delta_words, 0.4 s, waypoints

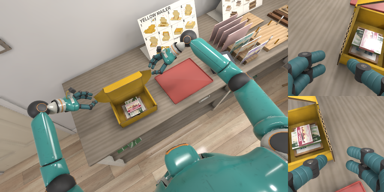R -17 625 495, -71 69 -14, -18 1 98, 28, tips 0 -22 145, 12 24 147, -12 22 146. L -337 627 329, 50 70 51, 72 -1 -69, 31, tips 0 25 145, 12 -24 146, -12 -23 146. Base. Camera 1609, -9 88 47, 99 11 0

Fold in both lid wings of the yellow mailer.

R left 20 down 21 near 13 tipaway 1 ccw 5 tipleft 1 close 13t500506500i500492500m500492500 L right 22 down 26 away 10 tipaway 1 cw 4 close 13t500494500i500508500m500508500
